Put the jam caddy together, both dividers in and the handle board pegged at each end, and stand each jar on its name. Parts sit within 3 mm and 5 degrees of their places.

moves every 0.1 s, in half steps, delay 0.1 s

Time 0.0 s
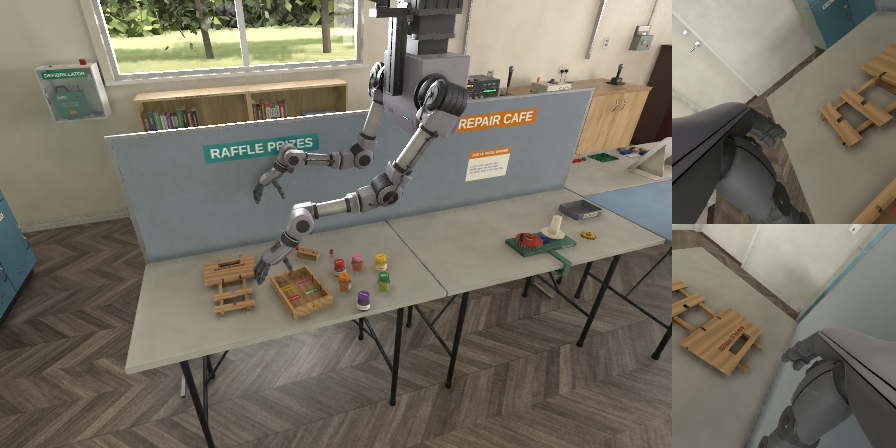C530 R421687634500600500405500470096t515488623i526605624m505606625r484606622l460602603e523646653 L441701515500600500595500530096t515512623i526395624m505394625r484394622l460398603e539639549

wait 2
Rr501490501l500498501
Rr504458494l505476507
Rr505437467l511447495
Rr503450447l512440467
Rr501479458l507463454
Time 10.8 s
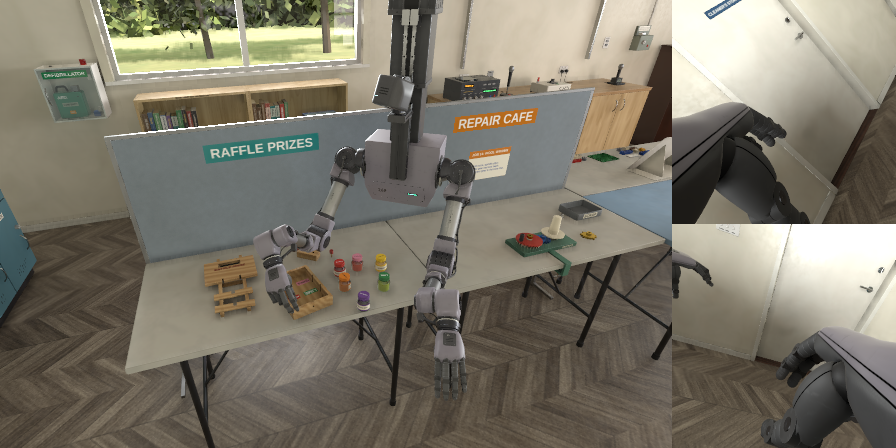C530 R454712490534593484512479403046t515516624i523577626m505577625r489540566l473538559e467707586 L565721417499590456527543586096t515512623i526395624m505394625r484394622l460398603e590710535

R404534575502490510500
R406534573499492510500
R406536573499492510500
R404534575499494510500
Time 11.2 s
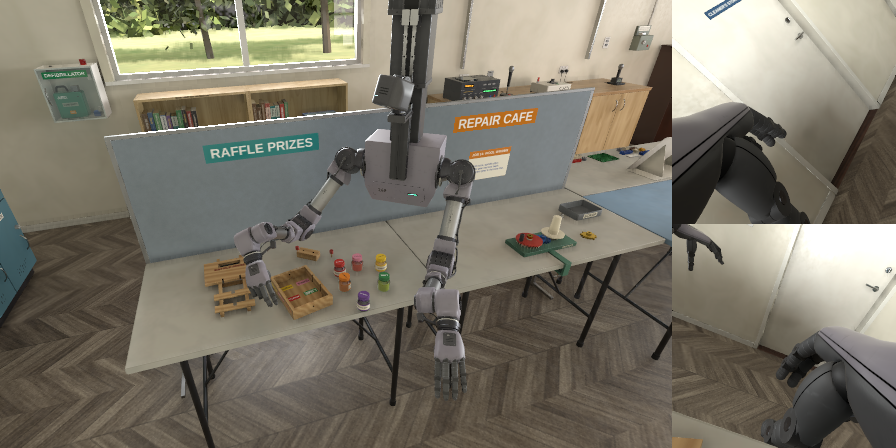C530 R434720506528595487521480404046t515516624i523577626m505577625r489540566l473538559e452702603 L565721417499590456527543586096t515512623i526395624m505394625r484394622l460398603e590710535

R404534575498494511500
R408534573498496511500
R408534573496498513500
R408532573496498513500
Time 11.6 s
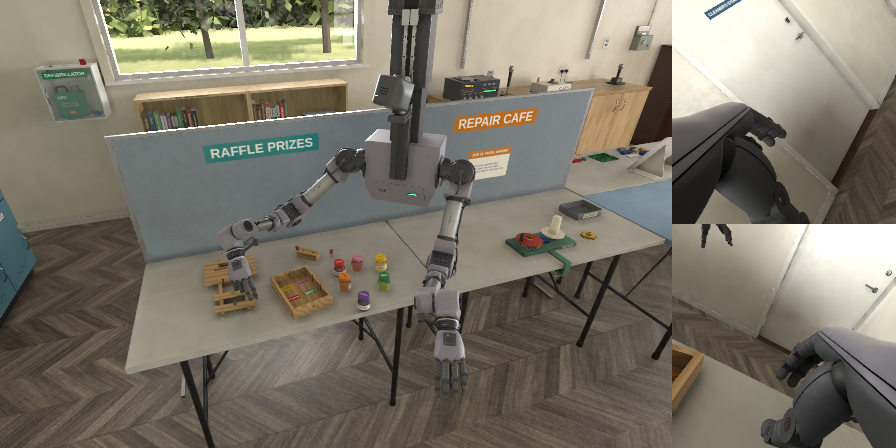C530 R413727523521597486526481405046t515516624i523577626m505577625r489540566l473538559e442694617 L565721417499590456527543586096t515512623i526395624m505394625r484394622l460398603e590710535

R407532572495498514500
R410532569493498513500
R419532564493498513500
R434532554496500513500
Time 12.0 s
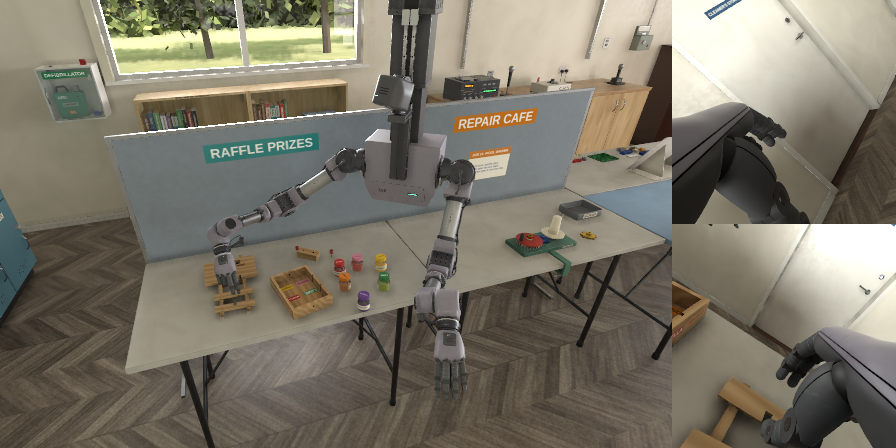C530 R392734539512598482529479407046t515516624i523577626m505577625r489540566l473538559e436687623 L565722417499590456527543586096t515512623i526395624m505394625r484394622l460398603e590710535

R459536533498500509500
R484538512
R499524501
hold
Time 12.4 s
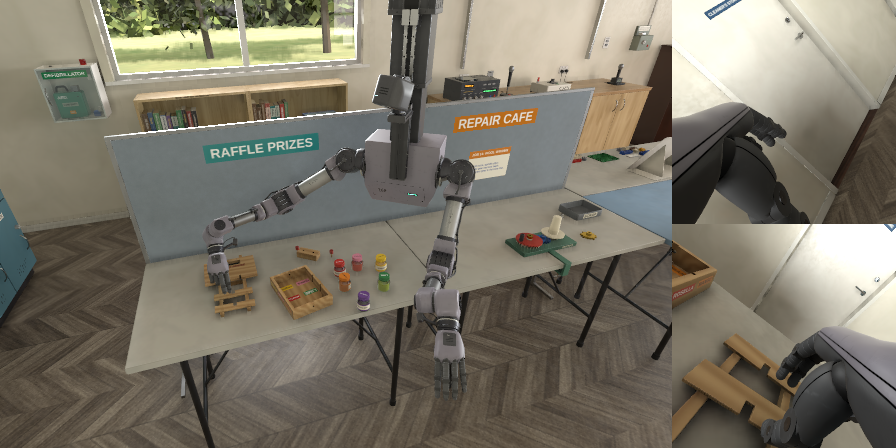C530 R385742545507598480531479407046t515516624i523577626m505577625r489540566l473538559e436687621 L565722417500590456527543586096t515512623i526395624m505394625r484394622l460398603e590710535

R500500500
R500500500
R501504499
R500516500
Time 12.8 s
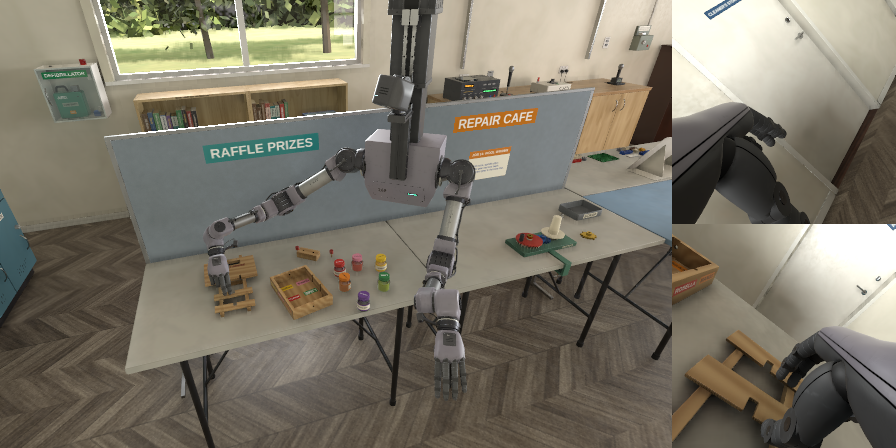C530 R385742545507598480531479407046t515516624i523577626m505577625r489540566l473538559e436687621 L565722417500590456527543586096t515512623i526395624m505394625r484394622l460398603e590710535

R500530500
R500534500
R500530500
R500516500
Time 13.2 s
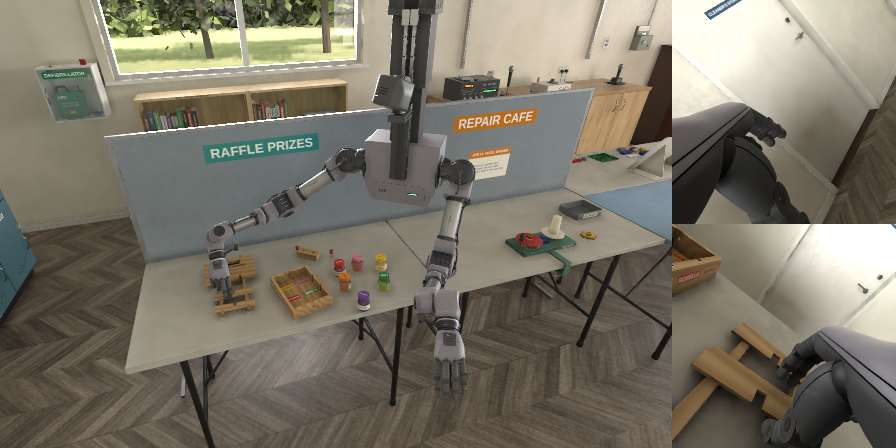C530 R385748545507598480531479407046t515516624i523577626m505577625r489540566l473538559e438689617 L565722417500590456527543586096t515512623i526395624m505394625r484394622l460398603e590710535

hold
hold
hold
Rt500503500i500496499m500497500
Rt500506500i499492499m500493500
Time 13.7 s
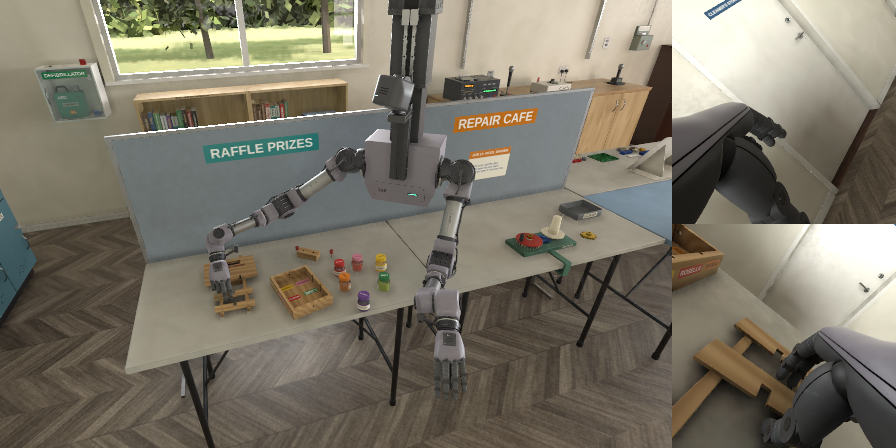C530 R385749545507598481531479407045t515517624i523576625m505577625r489540566l473538560e438689617 L565722417500590456527543586096t515512623i526395624m505394625r484394622l460398603e590710535

Rt500509500i499490500m500491500
Rt500509500i500496500m500495500
Rt500503500i500502500m500495500
Rt500503500
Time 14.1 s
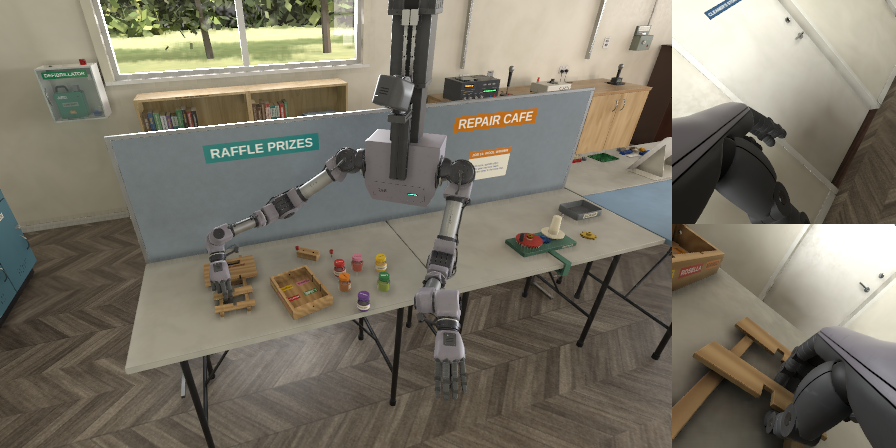C530 R385749545507598480531479407028t515526624i522569625m505568625r489540566l473538560e438689617 L565722417500590456527543586096t515512623i526395624m505394625r484394622l460398603e590710535

Rt500499500i500499500m500499500
Rt500504499i500495500m500499499r500500498l500500499
Rt500506499i500494500m500498499r500500497l500500497
Rr500500497
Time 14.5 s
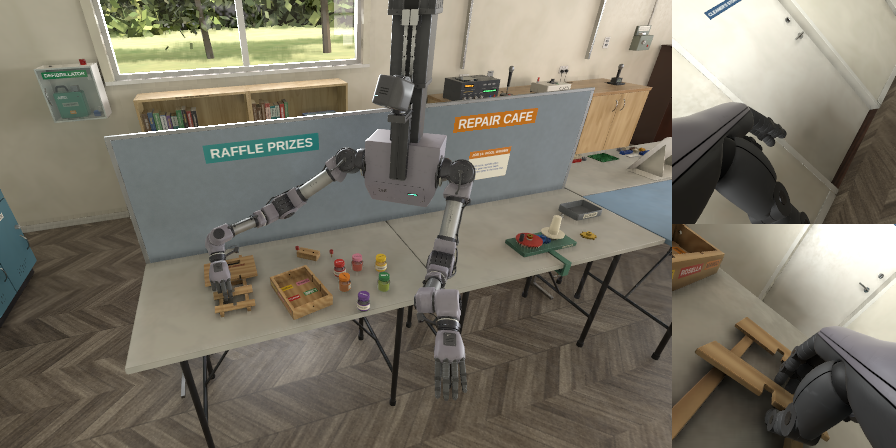C530 R385749545507598480531479407023t515529624i522567625m505566625r489540564l473538558e438689617 L565722417500590456527543586096t515512623i526395624m505394625r484394622l460398603e590710535

Ri500497500m500498500r500500497l500500497
Rt500498501i500500501m500500501r500500503l500500503
Rt500500501i500499500r500500503l500500503
Rt500504499i500497499m500498499r500501500l500501500
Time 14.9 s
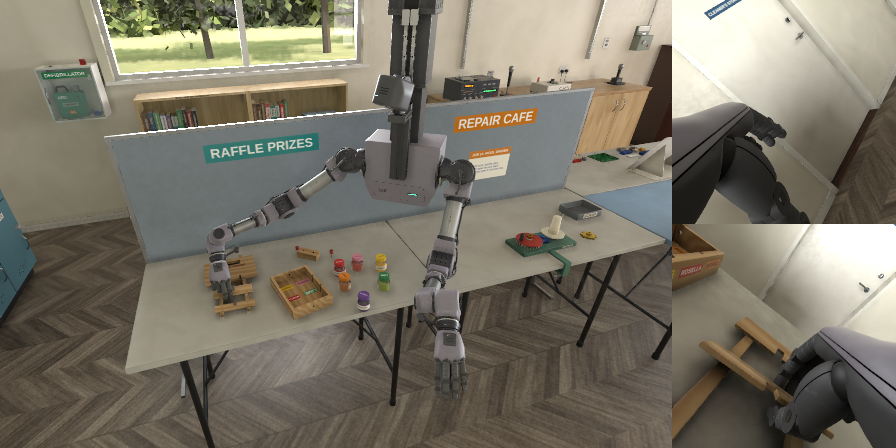C530 R385749545507598480531479407021t515530624i522565626m505565625r489540565l473537559e438689617 L565722417500590456527543586096t515512623i526395624m505394625r484394622l460398603e590710535

Rt500498500i500500499m500501500r500500501l500500501
Rt500500501i500499500m500499500
R500492497t500501501i500497501m500497501
R501486496t500504500
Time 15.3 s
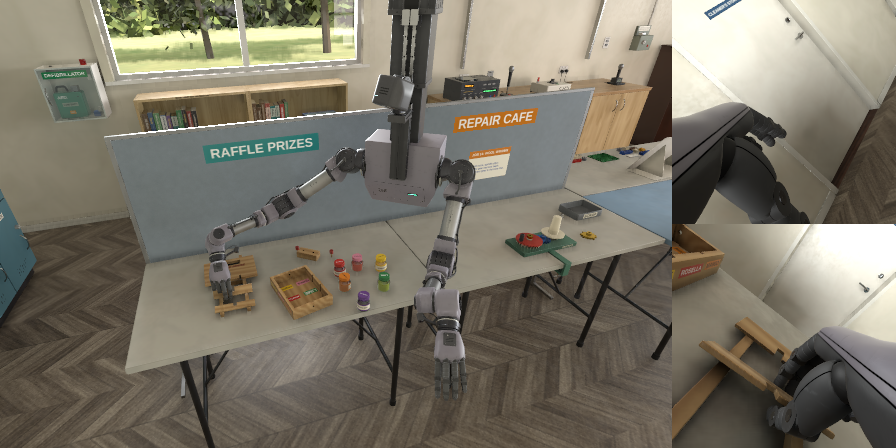C530 R385749545507598480531479407018t515531625i522563625m505564625r489540566l473537560e438689617 L565722417500590456527543586096t515512623i526395624m505394625r484394622l460398603e590710535

R501484496t500505500i500495500m500495500
R500486497t500505500i499494500m500495500
R501492499i499494500m500495500
Rt500505500i499494500m500495500
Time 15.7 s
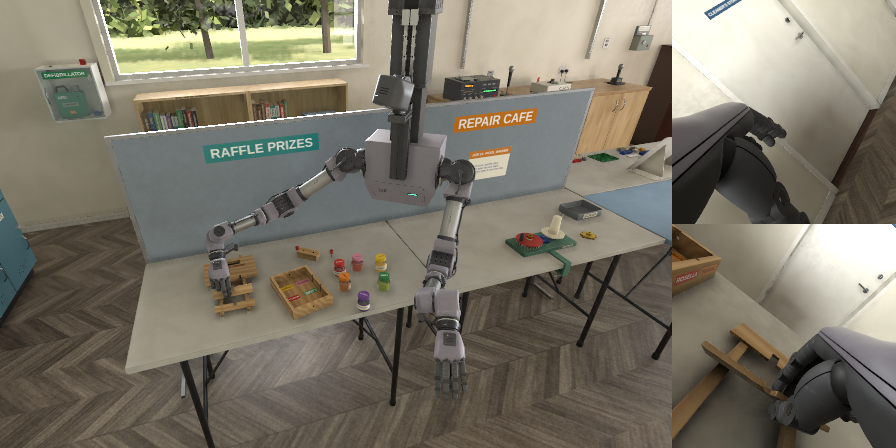C530 R385746544507598480531479407006t515536625i521557626m505558625r489540566l473537560e437688618 L565722417500590456527543586096t515512623i526395624m505394625r484394622l460398603e590710535

R500500500t500501500i500498499m500495500
Rm500497500
Rt500508497i500494498m500497498r500500499l500500499
Rt501515495i499492498m500495497r500500497l500500497
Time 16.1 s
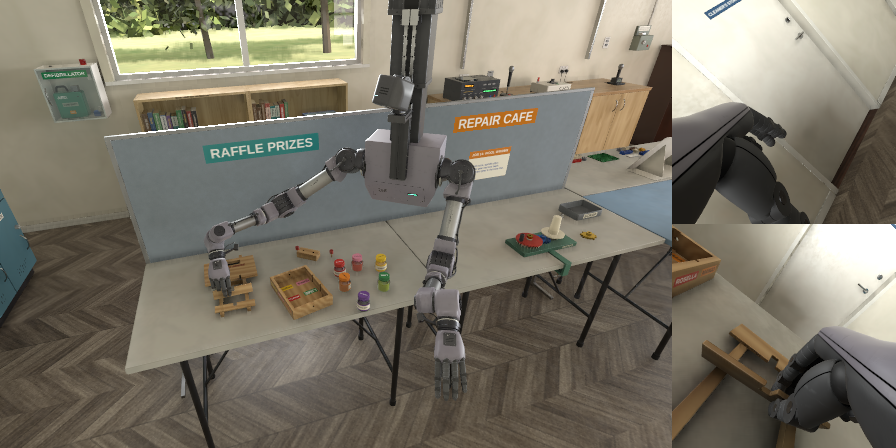C530 R385746544507598480531479407003t515536625i521555625m505555626r489540566l473537560e437688618 L565722417500590456527543586096t515512623i526395624m505394625r484394622l460398603e590710535

R500496500t502522491i499488496m500492495
R501480501t504532485i499482492m500486492r500500497l500500497
R504462501501498501500t506537479i498478489m500482489r500500497l500500498
R525452499506492500500l500500498
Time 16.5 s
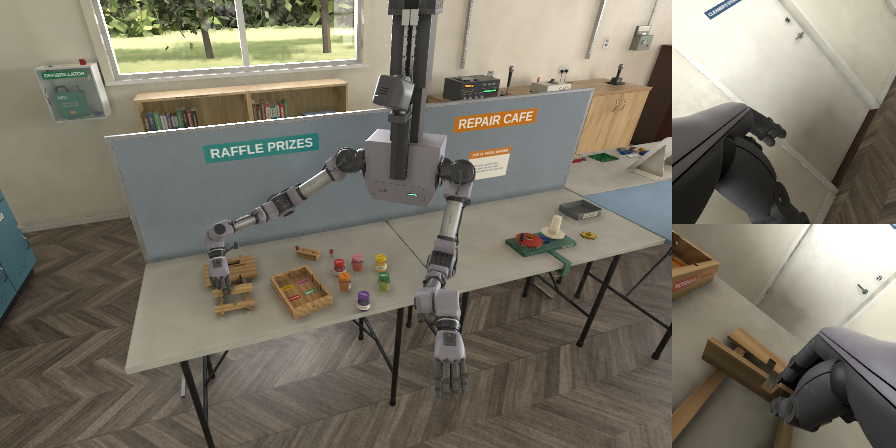C530 R385742544506598481531480407000t515540624i521554626m505554625r489540562l473538556e437687621 L565722417500590456527542586096t515512623i526395624m505394625r484394622l460398603e590710535

R556452492511484497500i498477489m500482489r500500497l500500498
R590464485517476496500l500501498
R614480479520470499500r500501497l500501498
R622490479520472502500
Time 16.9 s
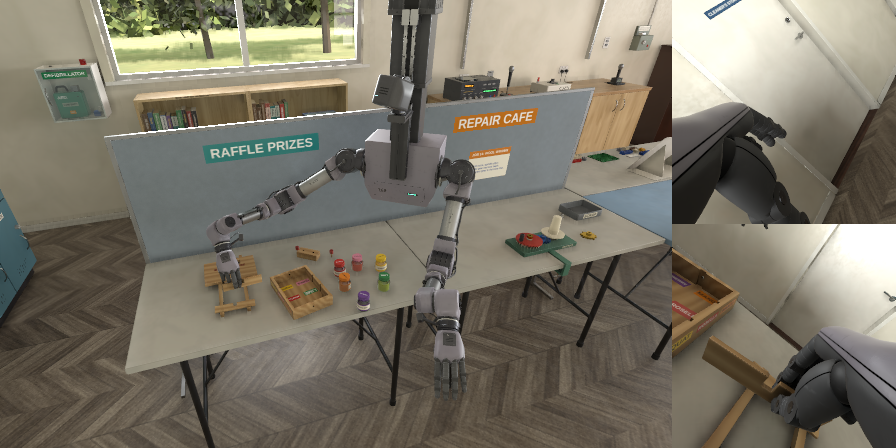C530 R403734542509599493546490412000t515540623i521555626m505554625r489540559l473538553e438689625 L565722417500590456527542586096t515512623i526395624m505394625r484394622l460398603e590710535

R625490479519478503500r500501498l500501498
R622490479516484506500
R624488478512488508500
R622490479507494510500i498476488r500502499l500501499
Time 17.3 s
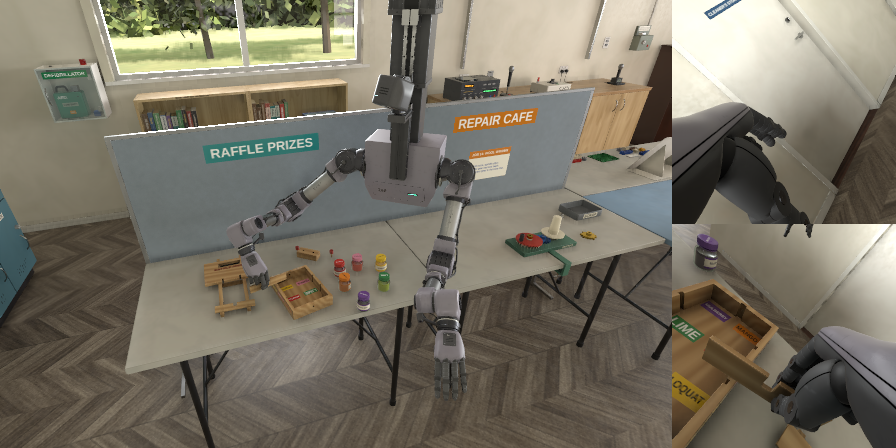C530 R430731537504600506558503418000t515540623i521555626m505554625r488541557l472539551e447700623 L565722417500590456527542586096t515512623i526395624m505394625r484394622l460398603e590710535

R618490481506500511500
R610490484505504510500
R593490485502506507500
R570492488500508506500
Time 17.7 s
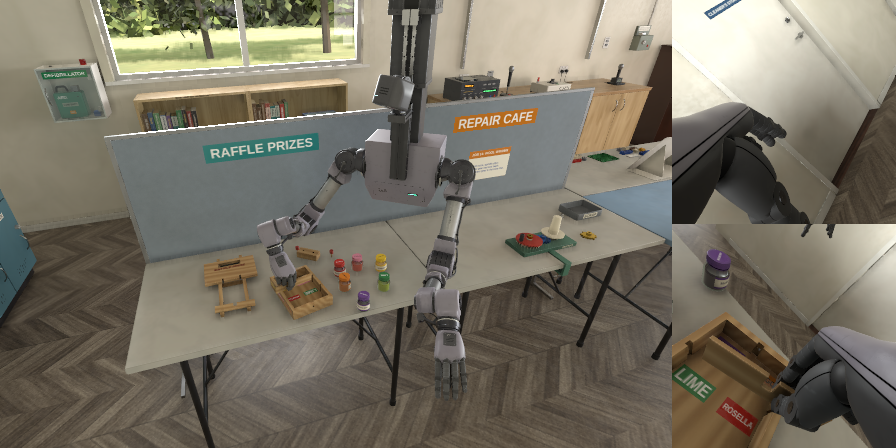C530 R453729534496600509555510417000t515540623i521555626m505554625r488543556l472540551e464714616 L565722417500590456527542586096t515512623i526395624m505394625r484394622l460398603e590710535

R548496492500506503500
R525498496
hold
R500500500500500500500
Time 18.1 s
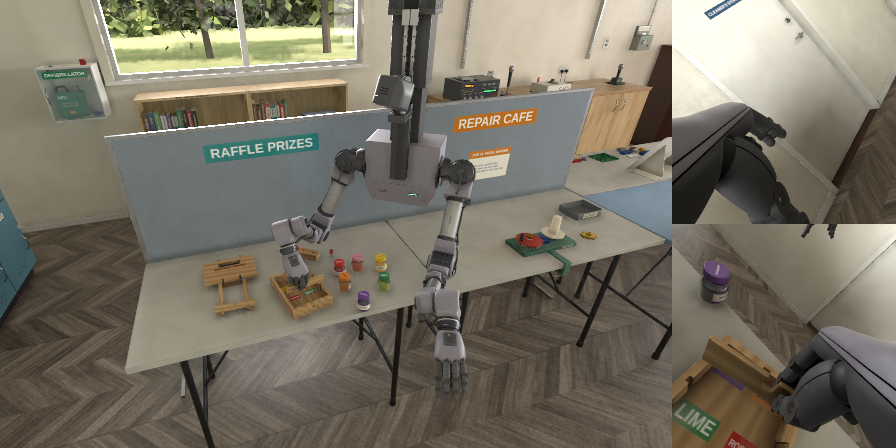C530 R460729533495599509553510416000t515540623i521555626m505554625r488543556l472540551e473718612 L565722417500590456527543586096t515512623i526395624m505394625r484394622l460398603e590710535

hold
R500500500
hold
B500501493
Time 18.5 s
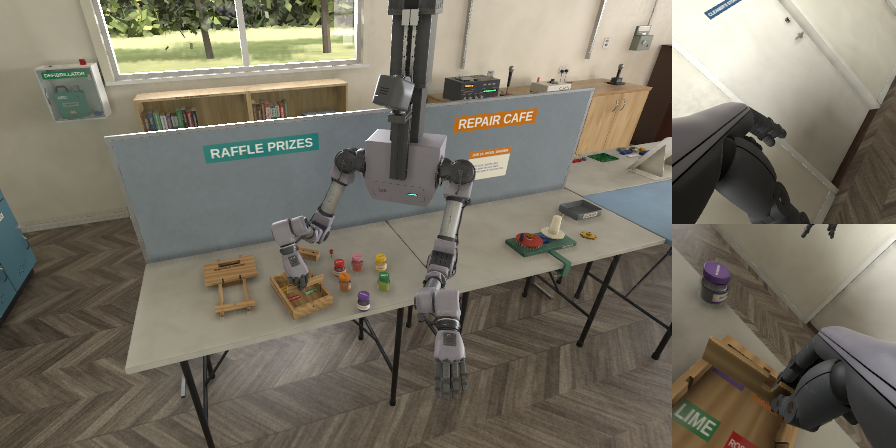C530 R460729533495599509553511416000t515540623i521555626m505554625r488543556l472540551e473718612 L565722417500590456527543586096t515512623i526395624m505394625r484394622l460398603e590710535

B499501484
B499501482
hold
hold
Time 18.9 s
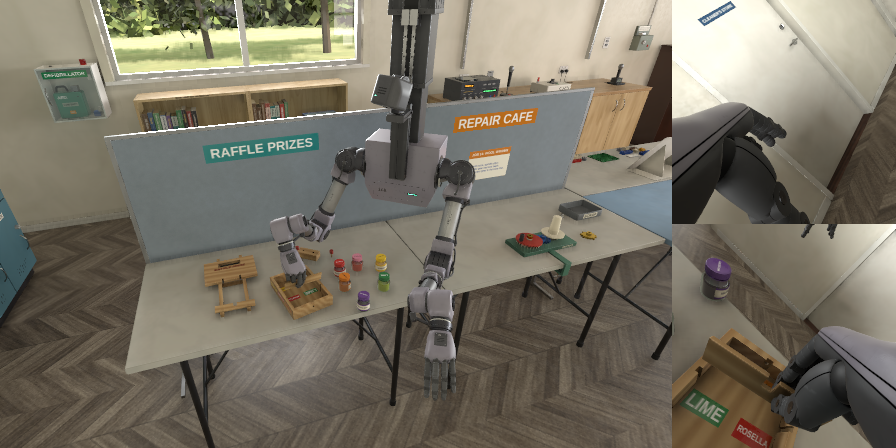C530 R457729537496599510549511414000t515540623i521555626m505554625r488543556l472540551e474718616 L557722418498590456530542585096t515512623i526395624m505394625r484394622l460398603e588710534

hold
hold
Rt507535481
hold
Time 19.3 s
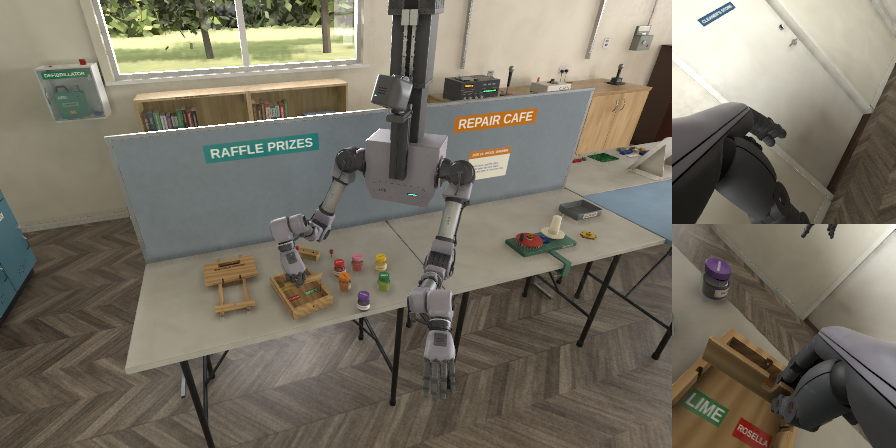C530 R457729537496599510549511414000t515540624i521554626m505554625r488543556l472540551e474718615 L558722418498590456530542585096t515512623i526395624m505394625r484394622l460398603e588710534

hold
R501512501
R500522503
R500528503
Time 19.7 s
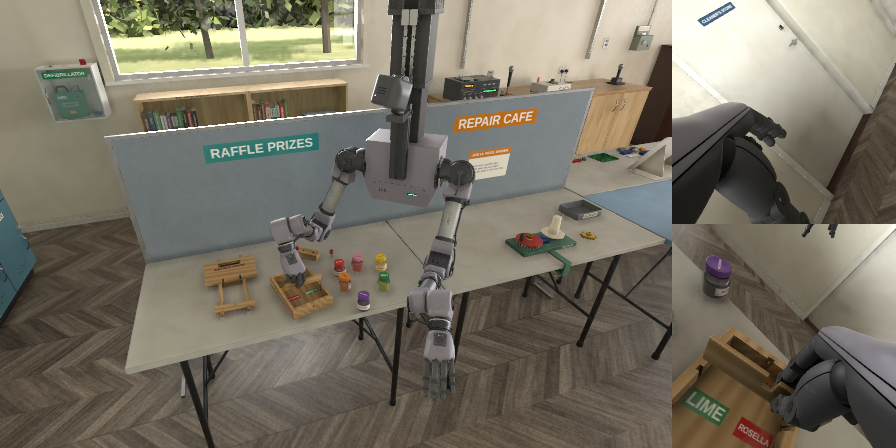C530 R457731537496599510549510414000t515540624i521555626m505554625r488543556l472540551e474718616 L558722418498590456530543585096t515512623i526395624m505394625r484394622l460398603e588710534

R500526500
R500516500
hold
hold
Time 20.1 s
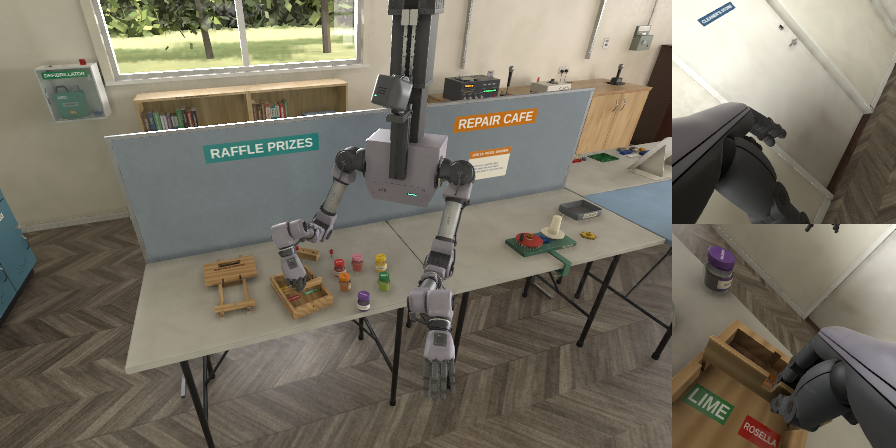C530 R458735537496599510549510414000t515540624i521555626m505554625r488543556l472540551e476719617 L558722418498590456530543585096t515512623i526395624m505394625r484394622l460398603e588710534

hold
R500500500499500499500
R499502501496500496500
R499502501494498495500
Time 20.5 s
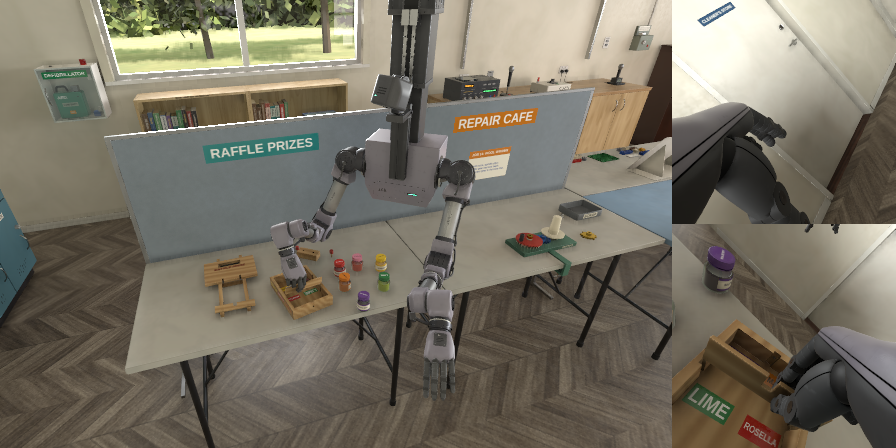C530 R457735537497600508549509414000t515540624i521555626m505554625r488543556l472540551e475719619 L558721418498590456530543585096t515512623i526395624m505394625r484394622l460398603e588710534

R497502503494498495500
R497502500494500495500
R499502501494500492500
R499504501494498492500
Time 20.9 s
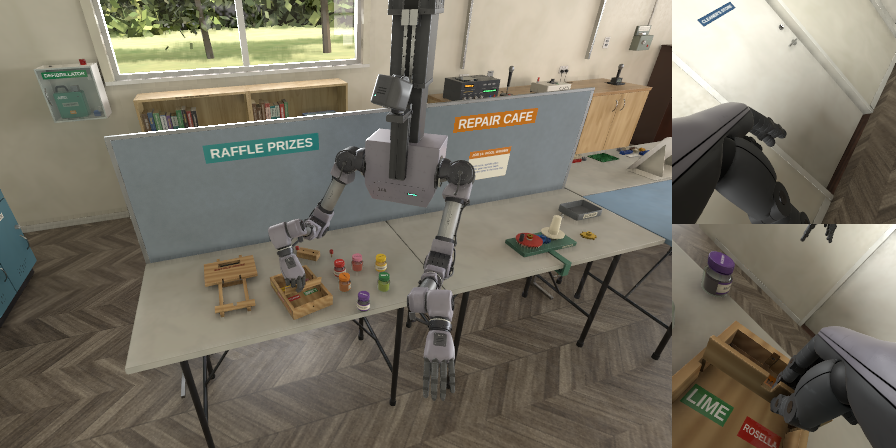C530 R457735537502600504550502414000t515540624i521555626m505554625r488543556l472540551e471717624 L558722418498590456530543585096t515512623i526395624m505394625r484394622l460398603e588710534

R497504503494498495500
R499502501494500495500
R499502501494500495500
R499504501494498495500
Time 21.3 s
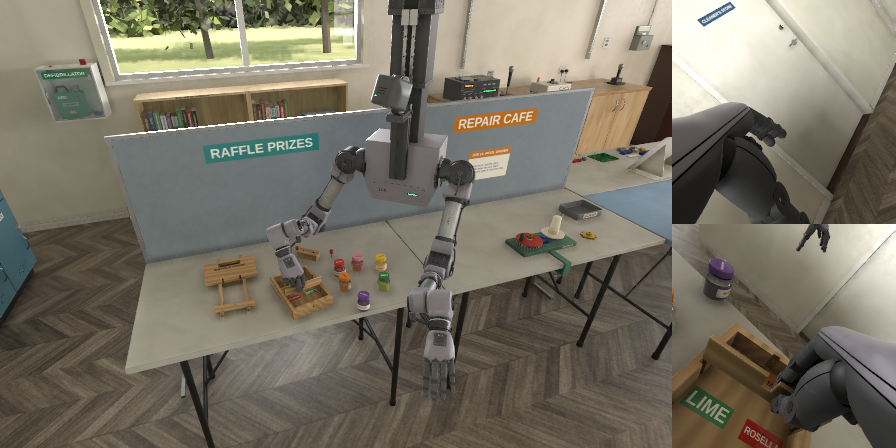C530 R457736538506600499551497414000t515540624i521555626m505554625r488543556l472540551e467715628 L558722418498590456530543585096t515512623i526395624m505394625r484394622l460398603e588710534

R499504501494498495500
R499508501
R500516500
R501518499
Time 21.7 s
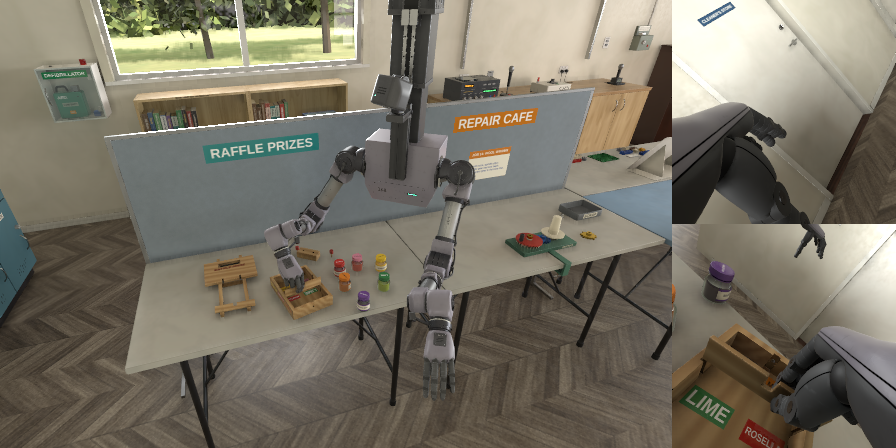C530 R457738538508600497552493415000t515540624i521555626m505554625r488543556l472540551e467714630 L558722418498590456530543585096t515512623i526395624m505394625r484394622l460398603e588710534

R500516500i498475487
R499510501
hold
hold
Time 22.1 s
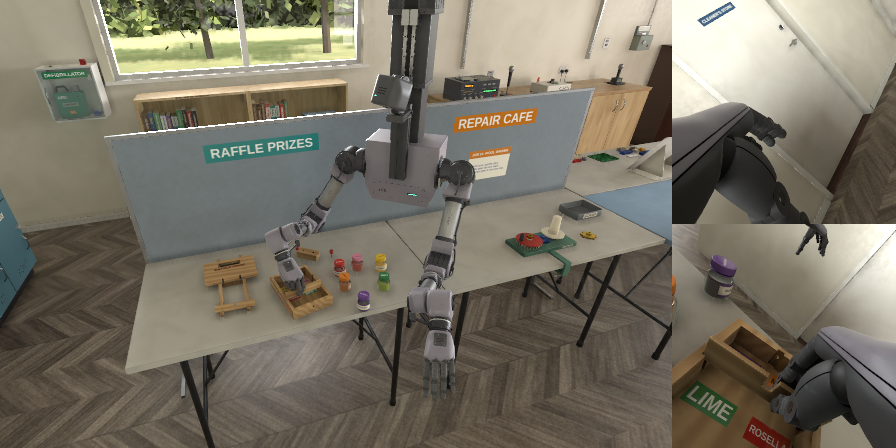C530 R457740538508600497552493415000t515540624i521554626m505554625r488543556l472540551e468715630 L558721418498590456530543585096t515512623i526395624m505394625r484394622l460398603e588710534

hold
R500508500
R500516500
R500520500
R500522500
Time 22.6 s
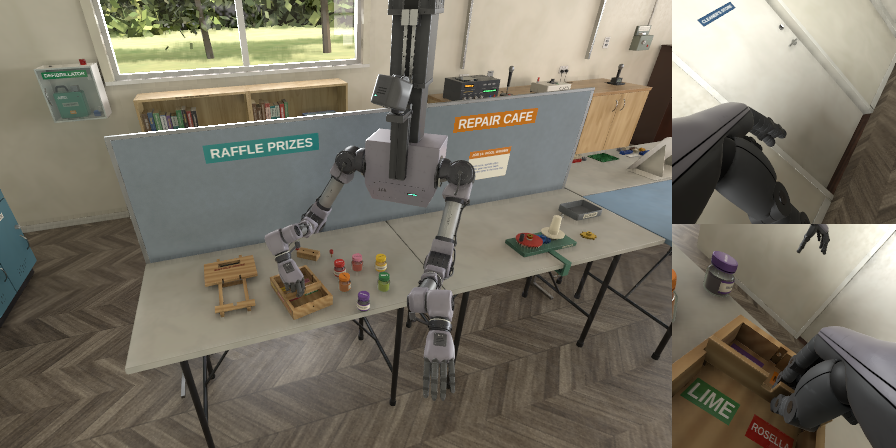C530 R457743538508600497552493415000t515540624i521554626m505554625r488543556l472540551e469716630 L558722418498590456530543585096t515512623i526395624m505394625r484394622l460398603e588710534

R499522501
R499520501
R499516501
R499512501
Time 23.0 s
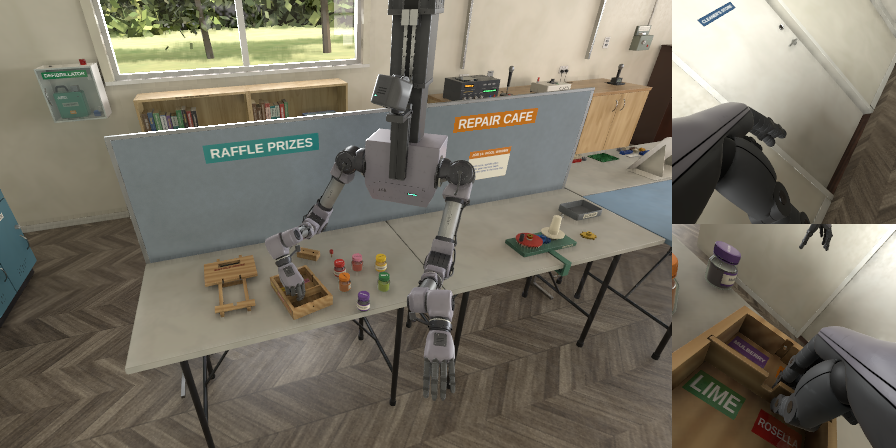C530 R457747538508600497552493415000t515540624i521554626m505554625r488543556l472540551e471717630 L558722418498590456530543585096t515512623i526395624m505394625r484394622l460398603e588710534

R500506500
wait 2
R499506501t503519493i499487495m500490495
Rt500501500i500499500m500499500
Rt500499500i500501500m500501500
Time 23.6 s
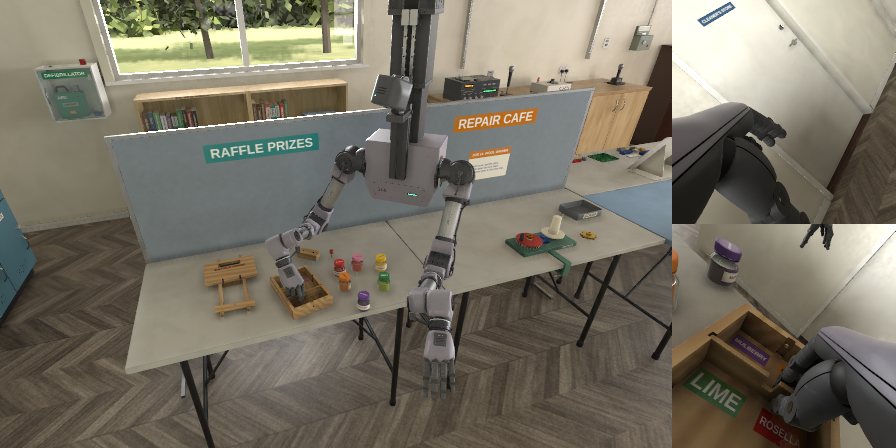C530 R457748538508600497552493415000t515539624i521555626m505554625r488543556l472540551e471717630 L558722418498590456530543585096t515512623i526395624m505394625r484394622l460398603e588710534

R499504501
Rt500500499i500500499m500501499
R500498500t500500499i500501499
R500496500t500496500i500504500m500504500
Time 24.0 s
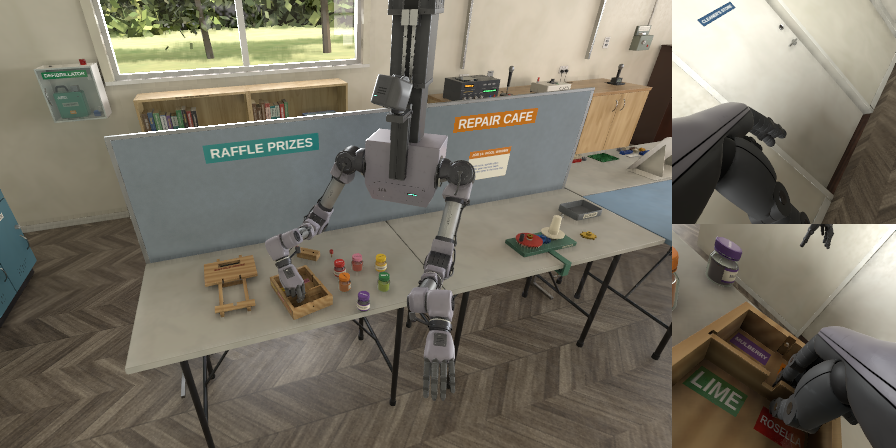C530 R457748538508600497552493415005t515537624i521557626m505557625r488543556l472540551e471717630 L558722418498590456530543585096t515512623i526395624m505394625r484394622l460398603e588710534

R500492500t500491500i501509499m500509500r500498505l500499504
R500482500t500489500i501511499m500511500r500497506
R500470500t500489500i501511499m500511500r500497507l500499504
R500458500t500489500i501510500m500510500r500499505l500499504
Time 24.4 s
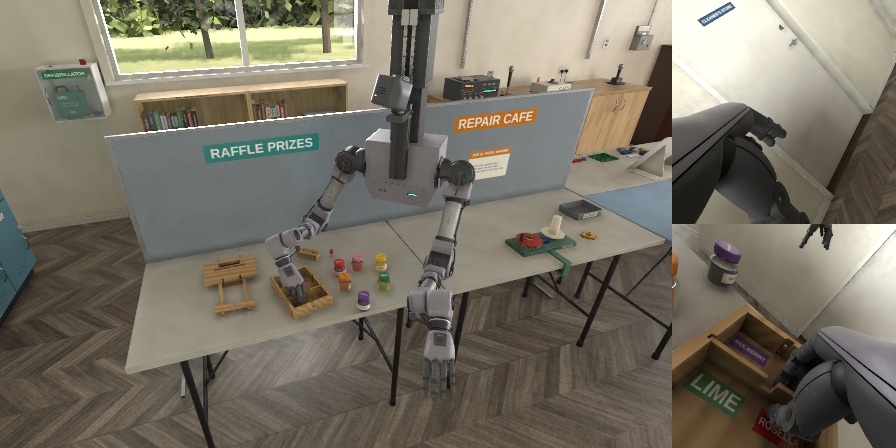C530 R457745538508600497552493415024t515528624i522567625m505567625r489540561l473539554e470716630 L558722418498590456530543585096t515512623i526395624m505394625r484394622l460398603e588710534

R496448499t500490501i501509501m500510501r500500504l500499504
R471444496499504499500m500506501l500499503
R443448491497508500500m500503500l500499502
R412462487494510500500
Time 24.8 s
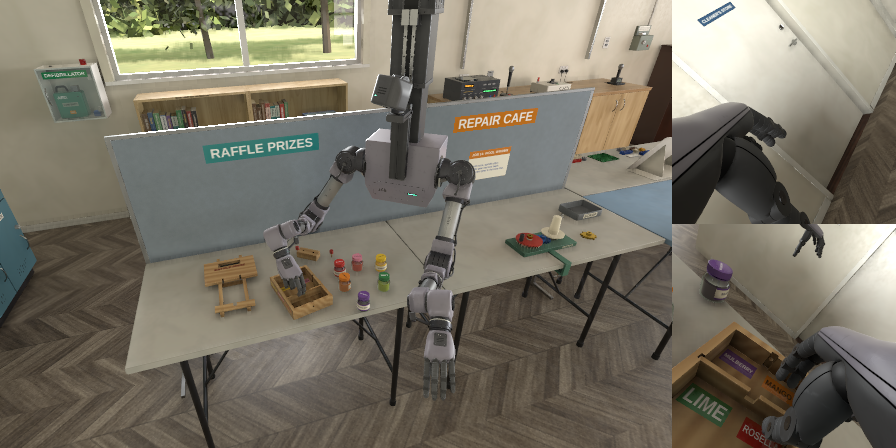C530 R453734537508600496550493414045t515517625i523577626m505577626r489540566l473538559e460710631 L558721418498590456530543585096t515512623i526395624m505394625r484394622l460398603e588710534

R393476483493512499500
R386488482493514499500
R383496482492516500500
R383506482492516500500
